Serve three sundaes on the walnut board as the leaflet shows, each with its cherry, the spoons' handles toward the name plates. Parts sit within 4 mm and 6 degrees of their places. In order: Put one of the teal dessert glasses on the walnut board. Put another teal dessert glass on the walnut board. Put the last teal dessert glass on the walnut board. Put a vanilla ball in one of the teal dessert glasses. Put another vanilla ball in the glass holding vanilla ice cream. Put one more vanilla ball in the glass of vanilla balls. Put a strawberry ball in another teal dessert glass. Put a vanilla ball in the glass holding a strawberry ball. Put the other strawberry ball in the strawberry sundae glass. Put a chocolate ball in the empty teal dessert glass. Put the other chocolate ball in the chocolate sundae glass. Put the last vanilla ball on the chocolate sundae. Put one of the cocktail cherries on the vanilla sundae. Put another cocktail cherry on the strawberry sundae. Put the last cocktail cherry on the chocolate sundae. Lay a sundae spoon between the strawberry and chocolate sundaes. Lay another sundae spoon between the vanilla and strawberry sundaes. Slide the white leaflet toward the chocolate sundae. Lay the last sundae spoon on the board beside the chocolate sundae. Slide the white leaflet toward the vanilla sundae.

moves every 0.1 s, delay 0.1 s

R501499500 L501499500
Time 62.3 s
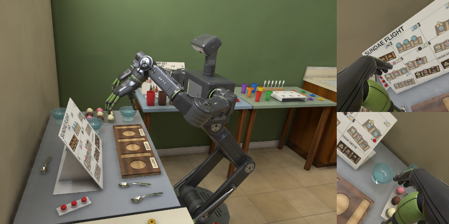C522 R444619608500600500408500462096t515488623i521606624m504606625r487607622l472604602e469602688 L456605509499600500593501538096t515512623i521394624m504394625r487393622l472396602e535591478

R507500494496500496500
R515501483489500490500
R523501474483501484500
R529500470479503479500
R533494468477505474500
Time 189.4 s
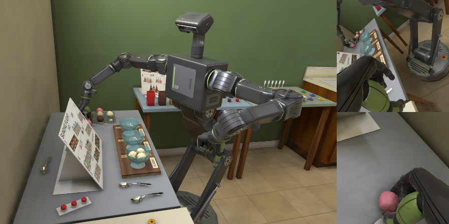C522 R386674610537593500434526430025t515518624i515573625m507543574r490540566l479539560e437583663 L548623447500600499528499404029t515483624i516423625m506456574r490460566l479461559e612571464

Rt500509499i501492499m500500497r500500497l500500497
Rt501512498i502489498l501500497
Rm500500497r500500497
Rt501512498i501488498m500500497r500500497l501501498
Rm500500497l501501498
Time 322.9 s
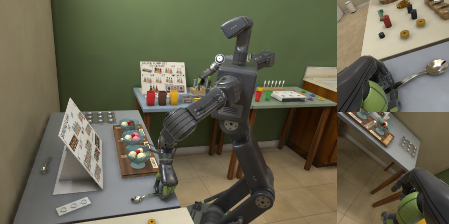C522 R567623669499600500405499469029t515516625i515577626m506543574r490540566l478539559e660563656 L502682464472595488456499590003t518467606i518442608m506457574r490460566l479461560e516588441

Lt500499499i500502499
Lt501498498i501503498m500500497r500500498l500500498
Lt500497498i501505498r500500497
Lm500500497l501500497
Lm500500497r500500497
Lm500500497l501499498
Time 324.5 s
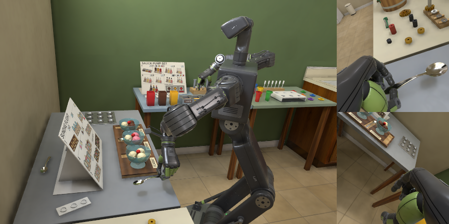C522 R568623669499600500405499469029t515516625i515577626m506543574r490540566l478539559e660563656 L503665476473596489459499591000t518465606i519445607m507456566r490458559l479459553e514585442

L489473547500503499500t501494497i501506497e464488540
L489476548500503499500t501493497i501507497r500500499e462478547
L488479549501504499500t501492496i501507496e465472553
Re500502500 L489483550501504499500t500494497i501505497r500500499e471473556
L488489551500503499500t500495498m500499499e477480558
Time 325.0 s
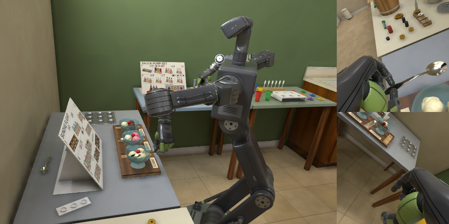C522 R567623669500600500405500469029t515516625i515577626m506543574r490540566l478539559e660563656 L497651501474596491465499594000t518465607i519445608m507456564r490457557l478459551e495577464

L488495552500503498500t500496498i501504498m500499500e483489556
Re500499500 L488500552501504498500m500500501r500500501l500500501e488491555
L489505548501504499500e492495550
L491512537501503500500
L495518523501502499500t501495497
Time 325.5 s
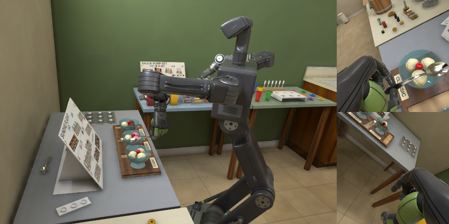C522 R567623669499600500405499469029t515516625i515577626m506543574r490540566l478539559e660563656 L490649529476597493471500596001t518466607i519445608m507455564r490457557l478459552e486570494

L498512510501502500500t501494497i501505497m500500499r500500499
Ll501500499
Lt500496498i500504498l501500500
L500499499501500500500m500500501r500500501
L500499499
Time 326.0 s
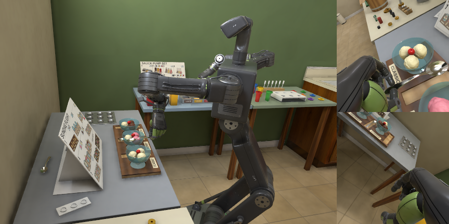C522 R567623669500600500405500469029t515516625i515577626m506543574r490540566l478539559e660562656 L489654536476597494473500596000t518466607i519445608m507455563r490458557l478459552e486573501

L500501499m500500502l500500501
L499509498500501501500
L497519497499501502500
L496523497499501503500
L495523498
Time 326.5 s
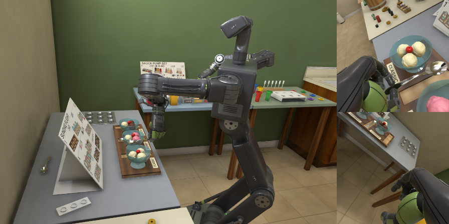C522 R567623669499600500405499469029t515516625i515577626m506543574r490540566l478539559e660562656 L488659536475597494474499597000t518466607i519445608m507455565r490457558l478459553e486576501

L495523498500501501500
L495523497500501501500
L495523497
L495522497
L496517498
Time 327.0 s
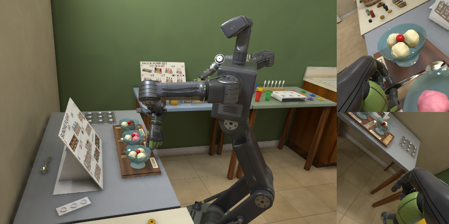C522 R567623669499600500405499469029t515516625i515577626m506543574r490540566l478539559e660562656 L485672535473596493475500597000t518466607i519445608m507455565r490457558l478459553e486584504

L498511498
L499505499
Lt500496499
hold
hold
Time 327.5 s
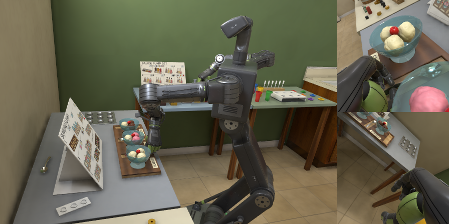C522 R567623669499600500405499469029t515516625i515577626m506543574r490540566l478539559e660562656 L483677535473596493475500597000t518465606i519445607m507455565r490457558l478459553e487587505

Lt500497499
Lt500499500i500501500
Lt500501500i500499500
Lt500504501i500497500
Lt500506501i499495500
Lt500507500i499491500m500501503r500502503l500502502
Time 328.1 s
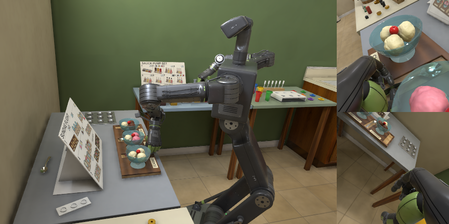C522 R567623669499600500405499469029t515516625i515577626m506543574r490540566l478539559e660562656 L483677535473596494475499597003t518467606i519443607m507455566r490457558l478459553e487587505

Lt500503500m500501505r500502504l500501504
Lt499500500i499496500m500500506r500501502
Lm500500505r500500502l500500503
Lt499499501i500500501r500500502
Lm500500502l501500502
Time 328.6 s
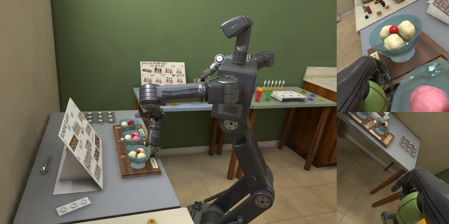C522 R567623669500600500405499469029t515516625i515577626m506543574r490540566l478539559e660562656 L483677535473596494475499597009t517470606i518436607m507456573r490459562l478460557e487587505

Lr500500502
Lr500500502
Lr500500502l500501501
hold
L501499498t500501500r500500501
Li500501500
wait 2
L502499500
L503498500
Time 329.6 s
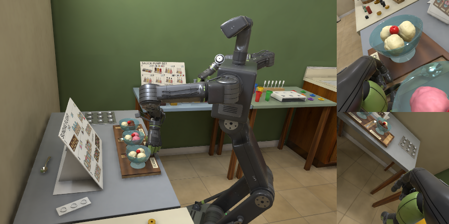C522 R567623669500600500405499469029t515516625i515577626m506543574r490540566l478539559e660562656 L483677534473596494475500597009t517470607i518436608m507456574r490459566l478461559e487587505

L504499501
L504499501
L504500501
L502501500
hold
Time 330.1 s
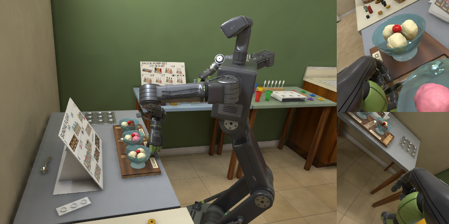C522 R567623669500600500405499469029t515516625i515577626m506543574r490540566l478539559e660562656 L485677535473596494475500597009t517470607i518436608m507456574r490459566l478461559e487587506

hold
Lt501495500i501505500
Lt500495500
Li500505500
Lt500498500i500505500
Lt500502500i500503500
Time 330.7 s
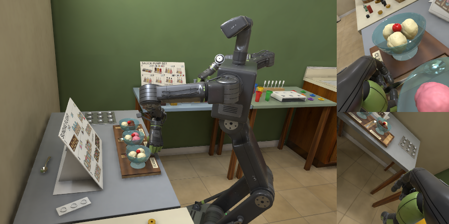C522 R567623669500600500405499469029t515516625i515577626m506543574r490540566l478539559e660562656 L485677535473596494475499597002t517466607i518441608m507456574r490459566l478461559e487588506

Lt501501498i501502498
Lt501497497i501504497m500500497r500500497l501499498
Lt501493496i501505496
Lt500496498i500503498m500500497r500500497l501499497
Lt500496499i501504499m500500497r500500497
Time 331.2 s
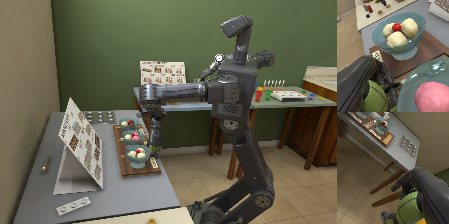C522 R567623669499600500405499469029t515516625i515577626m506543574r490540566l478539559e660562656 L485677535473596494475500597001t518466605i519444607m507456571r490459564l479460558e487588506

Lm500500497l500500498
Lm500500497r500500497l500500498
Lt499498499i500502499m500500497l500500498
hold
L499499499
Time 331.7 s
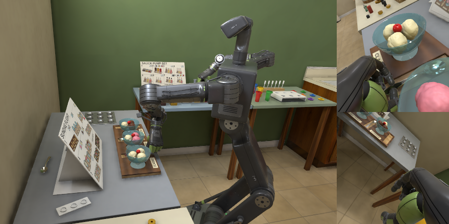C522 R567623669499600500405499469029t515516625i515577626m506543574r490540566l478539559e660562656 L485677535473596494475499597000t518465605i519444607m507456566r490460559l479460554e487588506

L498498498m500500501r500499500
L497498497
L496499497t500497499i500504499
L495500497t501496499i501505499
L495500497t501495498i501506498m500500499r499499499l500499499
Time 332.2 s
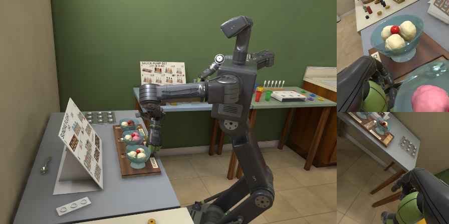C522 R567623669500600500405500469029t515516625i515577626m506543574r490540566l478539559e660562656 L484677535473596494475500597000t517465606i519444607m507456567r491459559l479460554e487587505

Lt500493497i501507497m500500498
L500501499
Lt501492496i502507496m500499498r500499498l500499498
L500500499
hold
